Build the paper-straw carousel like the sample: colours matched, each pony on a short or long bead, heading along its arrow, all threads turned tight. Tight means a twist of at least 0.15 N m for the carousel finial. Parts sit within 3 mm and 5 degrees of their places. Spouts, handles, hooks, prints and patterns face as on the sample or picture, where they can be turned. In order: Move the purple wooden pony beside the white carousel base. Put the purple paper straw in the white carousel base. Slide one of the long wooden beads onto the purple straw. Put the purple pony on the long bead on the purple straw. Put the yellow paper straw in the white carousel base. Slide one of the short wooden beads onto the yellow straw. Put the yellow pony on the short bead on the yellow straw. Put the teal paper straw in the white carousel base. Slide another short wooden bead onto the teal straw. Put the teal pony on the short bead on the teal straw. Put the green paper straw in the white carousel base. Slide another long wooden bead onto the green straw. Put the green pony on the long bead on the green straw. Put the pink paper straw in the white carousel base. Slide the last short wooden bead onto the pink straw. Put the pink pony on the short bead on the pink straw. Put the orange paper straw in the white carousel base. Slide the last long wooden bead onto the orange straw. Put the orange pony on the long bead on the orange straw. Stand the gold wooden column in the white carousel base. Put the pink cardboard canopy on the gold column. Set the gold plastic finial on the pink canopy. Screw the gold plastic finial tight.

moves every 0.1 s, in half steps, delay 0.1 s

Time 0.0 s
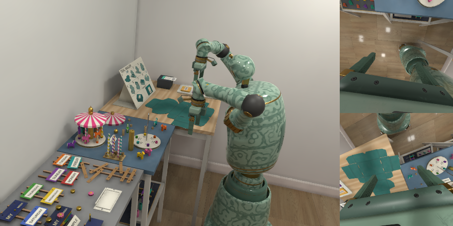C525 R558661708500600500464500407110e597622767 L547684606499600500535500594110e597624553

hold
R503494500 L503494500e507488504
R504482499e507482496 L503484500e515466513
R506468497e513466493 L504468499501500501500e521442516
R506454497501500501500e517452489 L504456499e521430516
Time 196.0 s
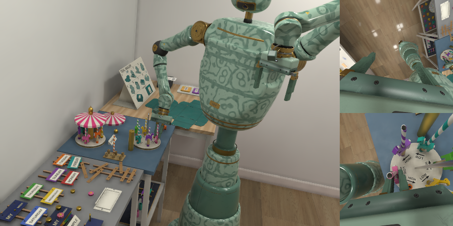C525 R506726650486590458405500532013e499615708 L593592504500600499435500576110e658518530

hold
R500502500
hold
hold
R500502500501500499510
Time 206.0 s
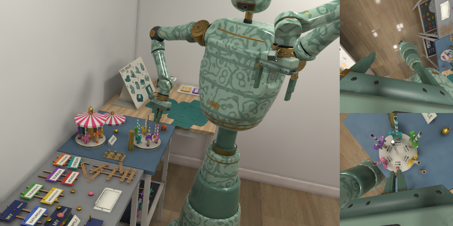C525 R503709663485597479420501560007e493596713 L593592504500600499435500576110e658518530

R500506500500500500508
hold
hold
hold
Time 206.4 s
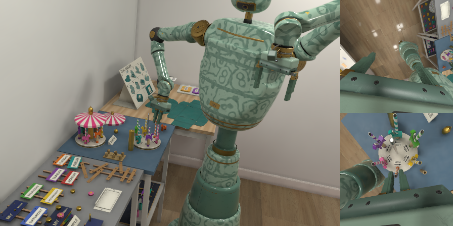C525 R503710663485597479420501560015e493598712 L593592504500600499435500576110e658518530

hold
hold
hold
hold
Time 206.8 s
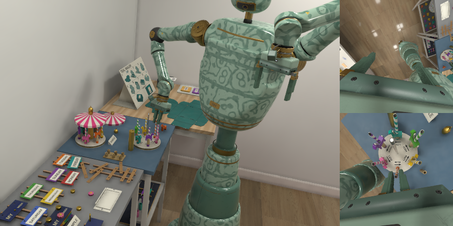C525 R503710663485597479420501560015e493598712 L593592504500600499435500576110e658518530

hold
R500488500
R500476500
R500468500
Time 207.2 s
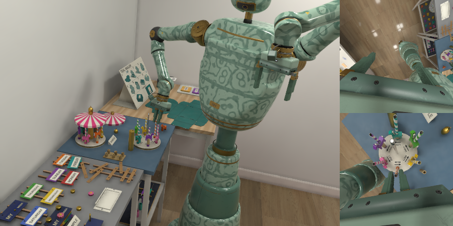C525 R503709663485597479420501560015e493597712 L593592504500600499435500576110e658518530

R500464503500500500510
R498470510499502501500
R491482520494506506500
R482494539490512510500
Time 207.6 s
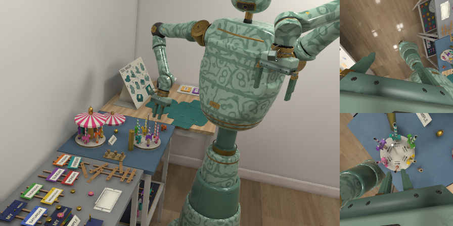C525 R502702665484596479421500561025e495591716 L593592504500600499435500576110e658518530

R476502559487518512500
R470516573484520515500
R468532580483522517500
R471554571484520515500
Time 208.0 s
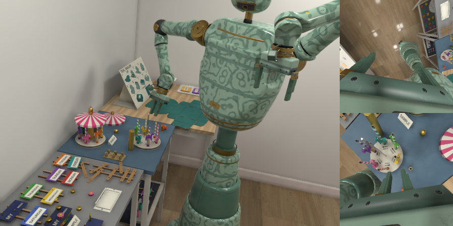C525 R496704677472592472429500571025e497588719 L593592504500600499435500576110e658518530

R477568557485518514500e489562474
R485568536490512510500
R490560518494508506500
R497544508
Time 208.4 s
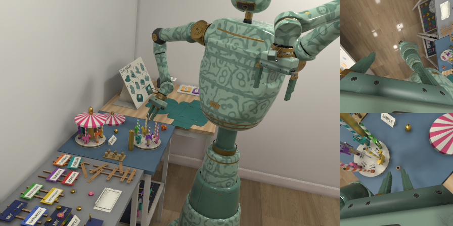C525 R492718688461586467437501578025e496599715 L593592504500600499435500576110e658518530

R500524503
R500510500501500501500
hold
hold
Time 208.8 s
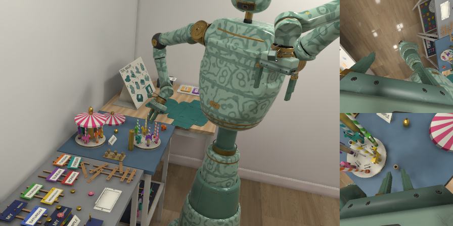C525 R492723689460586468438501578025e496605713 L593592504500600499435500576110e658518530

hold
R486514488
R472528477
R474534478
R486532488
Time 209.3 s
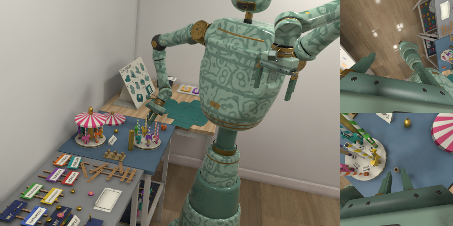C525 R489726686460586468438501578025e496608711 L593592504500600499435500576110e658518530

R494524497
R499514501
hold
hold
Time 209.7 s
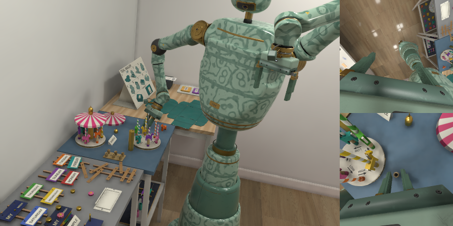C525 R487731685460586468438501578025e496613708 L593592504500600499435500576110e658518530

R500498500500500500496
hold
R500500500500500500496
hold
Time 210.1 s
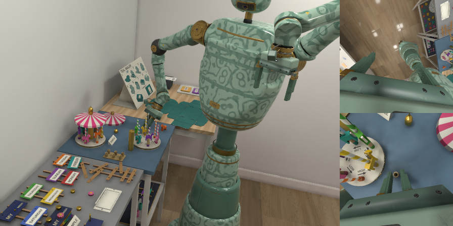C525 R487731685460586468438501578021e496613708 L593592504500600499435500576110e658518530

R501500499500500500496
hold
R501500501500500500496
hold
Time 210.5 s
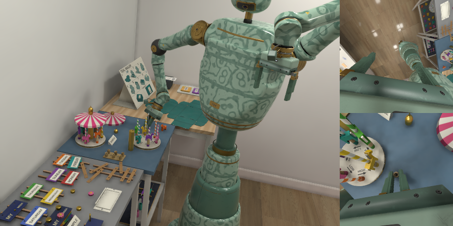C525 R487731685460586468438501578014e496613708 L593592504500600499435500576110e658518530

hold
hold
R500486500
R500468500
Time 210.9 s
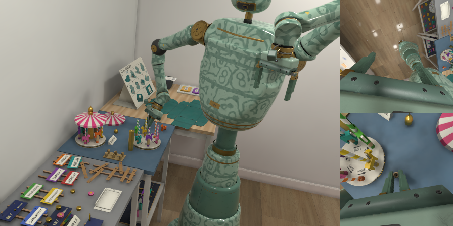C525 R487731685460586468438501578014e496613708 L593592504500600499435500576110e658518530

R501446499
R506426494500498500500
R516414482499492501500
R529410470497486500500
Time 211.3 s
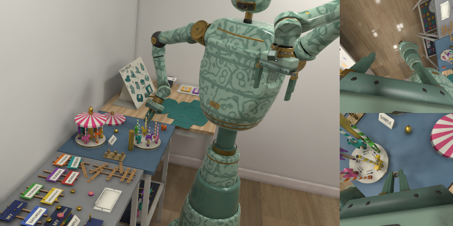C525 R488718684460586468437500578014e495603713 L593592504500600499435501576110e658518530

R541416459499482499500
R549424450500480500500
R554436443499478501500
R552446445497476500500
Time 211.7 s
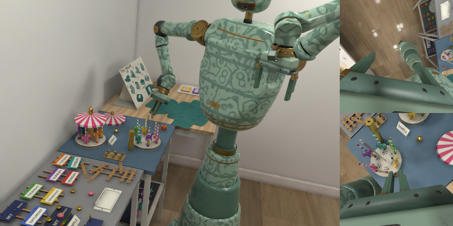C525 R497701676465586463428500569014e497589719 L593592504500600499435501576110e658518530

R544462456499480499500
R530480471500488500500
R516492485500494500500
hold
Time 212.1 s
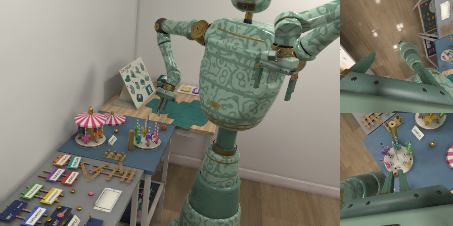C525 R505695667469586459420500560014e499586721 L593592504500600499435501576110e658518530

hold
hold
R490502487
R482506475
R482506478
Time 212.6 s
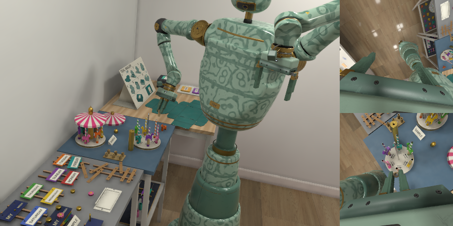C525 R505695666470586459420501560014e498586720 L593592504500600499435500576110e658518530

R488506487
R496510493
R501516499
R501516501
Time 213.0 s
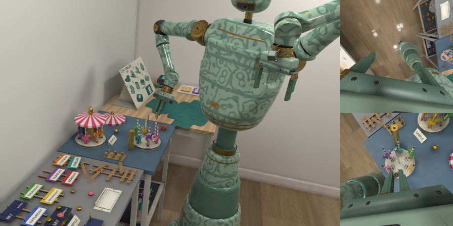C525 R502696663470586459420501560014e497589719 L593592504500600499435500576110e658518530

R501512501
R500506500
hold
hold
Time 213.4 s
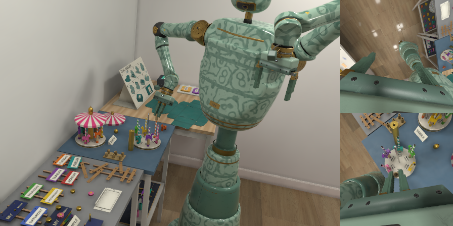C525 R502699663470586459420501560014e497591718 L593592504500600499435500576110e658518530

hold
R500518500
R500540500e488534478
R501560499e484550468
R500572500
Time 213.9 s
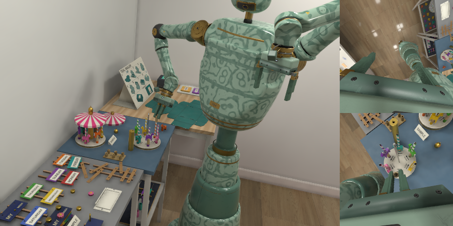C525 R502703663470586459420501560014e495594716 L593592504500600499435500576110e658518530

R501576501500500500500
R501568501
R501554501
R501538501
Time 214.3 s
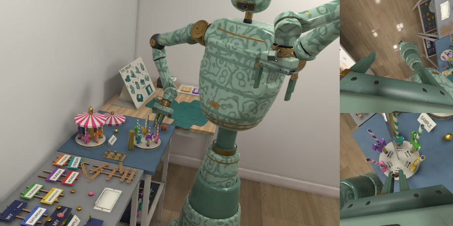C525 R502718663470586458420501560014e494607709 L593592504500600499435500576110e658518530

R500522500
R500510500
R500504500
hold
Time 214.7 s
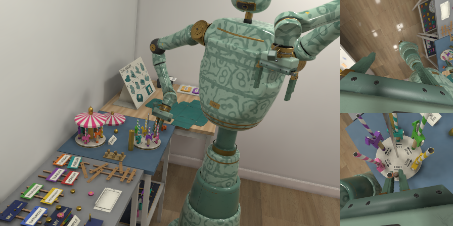C525 R502724663470586458420501560014e495612706 L593592504500600499435500576110e658518530

hold
R500500500500500500510
R500500500500500500508
hold
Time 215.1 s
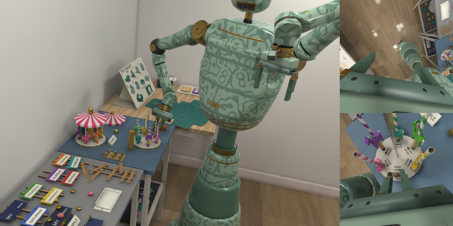C525 R502724663470586459420500560024e495612706 L593592504500600499435500576110e658518530

hold
R500492500
R500478500
R500454500
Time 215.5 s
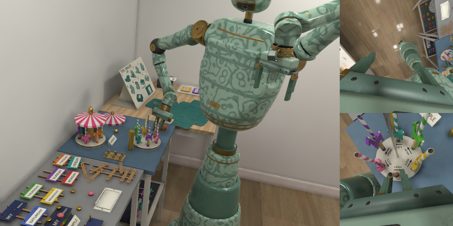C525 R502723663470586459420501560022e495612707 L593592504500600499435500576110e658518530

R500430500
R500418500
R500422500
R503440503500500500504
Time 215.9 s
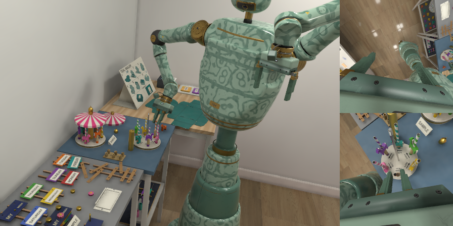C525 R502709663470586459420500560022e494601712 L593592504500600499435500576110e658518530

R504464510
R513484526501502499500
R524500549504504496500
R532514569506506494500
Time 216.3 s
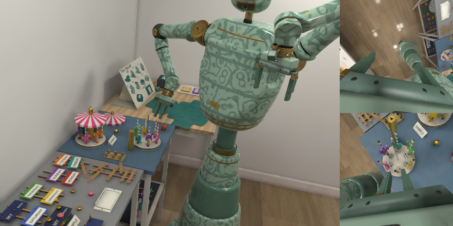C525 R504702667470587460421500561026e496593717 L593592504500600499435500576110e658518530

R539526585507508493500
R543538589507510493500
R543548589509510492500
R540554583510508493500
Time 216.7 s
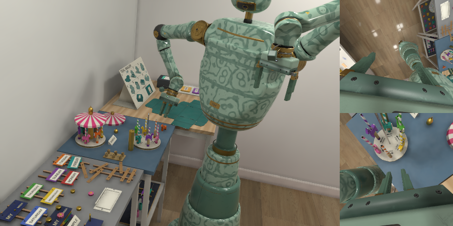C525 R512709684472590466425501566026e498594718 L593592504500600499435500576110e658518530

R536554576509508495500
R530548560506506494500
R519542540
R509532519
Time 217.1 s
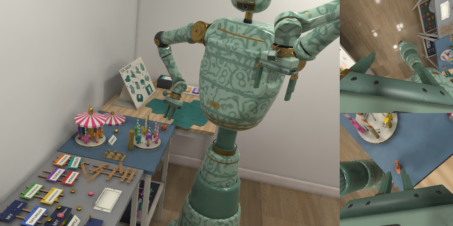C525 R519719699474592472428501569026e500603717 L593592504500600499435500576110e658518530

R503518506503502500500
R501508501
hold
hold
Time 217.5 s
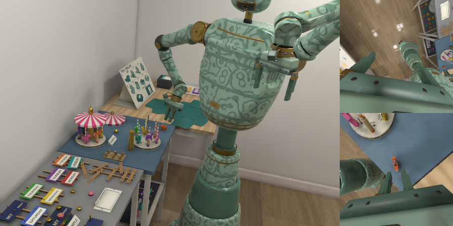C525 R520723700474593473428500570026e501608715 L593592504500600499435500576110e658518530

hold
R488518487
R477534475
R478542477
R489538488
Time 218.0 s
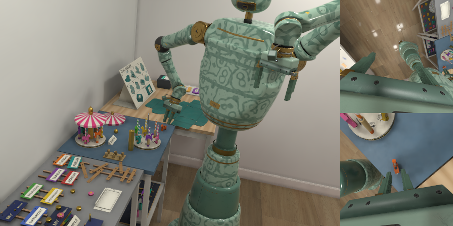C525 R517727698474593473428500570026e501610714 L593592504500600499435500576110e658518530

R497528497
R500516500
hold
hold
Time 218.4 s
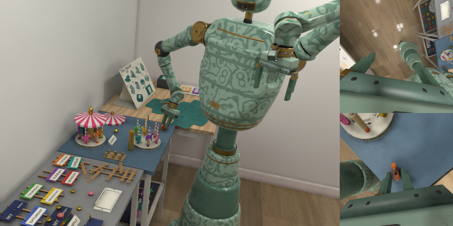C525 R516733696474593473428500570026e502616711 L593592504500600499435500576110e658518530

R500500500500500500494
hold
R500500500500500500494
hold
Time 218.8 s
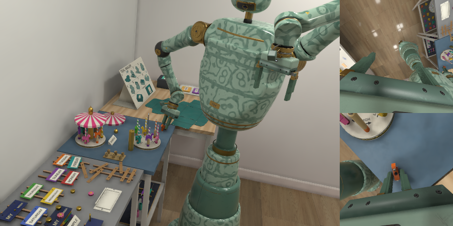C525 R516733696474593473428500570020e502616711 L593592504500600499435500576110e658518530

R500498500500500500495
hold
hold
hold
R500496500500500500495
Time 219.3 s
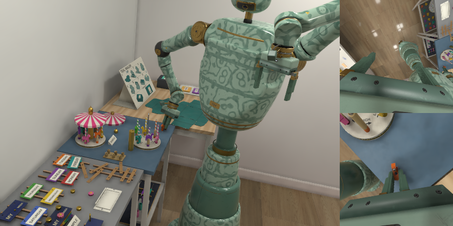C525 R516733696474593473428500570013e502616711 L593592504500600499435500576110e658518530

R500490500
R499484499
R499478496499504499500
R490470490500510500500
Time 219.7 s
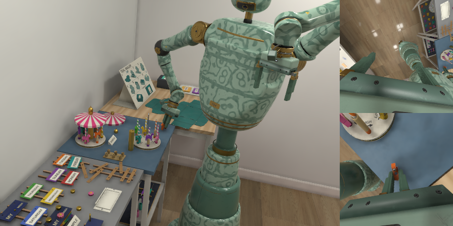C525 R516731696474593473428500570013e501614712 L593592504500600499435500576110e658518530

R485466481500518500500
R478462474500528500500
R477460470499534501500
R477460467499536501500
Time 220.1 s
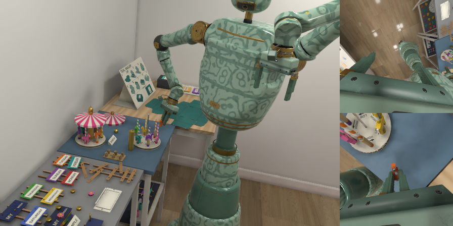C525 R512723692470593478441500580013e499608714 L593592504500600499435501576110e658518530

R477460467500536500500
R480460467500538500500
R482460467500538500500
R484460468500536500500
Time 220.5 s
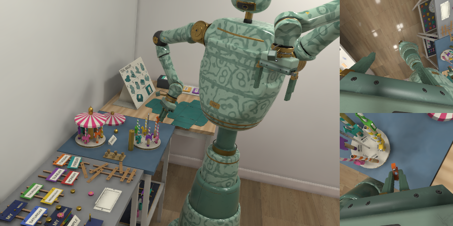C525 R508715685465593487465500594013e498602715 L593592504500600499435501576110e658518530

R485460467500536500500
R488460467499538501500
R491460470500538500500
R494460470500536500500
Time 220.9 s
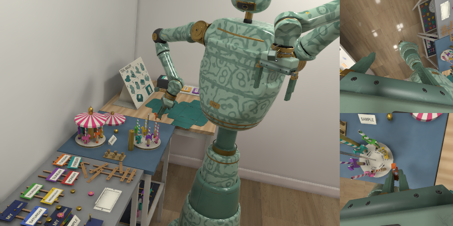C525 R505707678463593496491500600013e497599716 L593592504500600499435501576110e658518530

R495462469500536500500e489500488
R497466467500536500500
R498472469500536500500
R502480470500536500500
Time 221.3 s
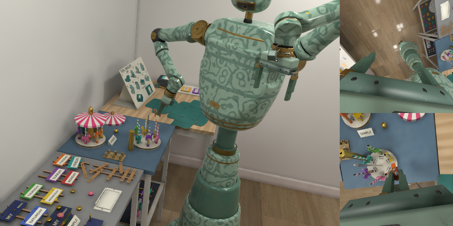C525 R504699671464593506518500598013e495599714 L593592504500600499435501576110e658518530

R504488469500538500500
R506494469500538500500
R508498471500538500500
R511498471500536500500
